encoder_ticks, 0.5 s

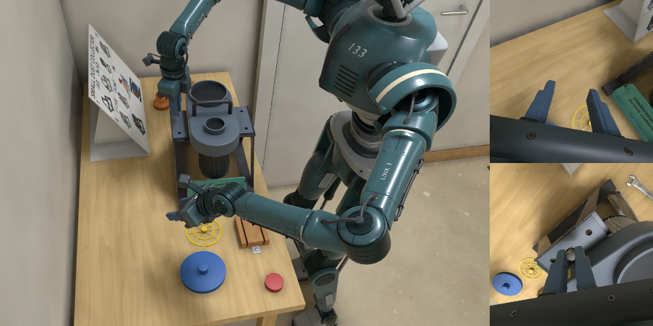R joints 101 30 -114 85 -78 72 82, 517 -155 255, -1 0 -100, -51 -86 0, 12. L joints 69 52 -94 97 -113 26 9, 550 153 186, 51 -51 -69, -71 -71 0, 45. Torso joints 492. Base. Camera 598 860 1084, -20 -67 -72, -97 22 6
3194,2388,748,3017,1157,2873,2978,12,2830,2635,980,3156,765,2340,2145,45,492,0,0,2048

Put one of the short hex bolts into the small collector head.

3171,2316,757,3003,1149,2858,3040,0,2830,2636,980,3156,765,2340,2145,45,492,0,0,2048
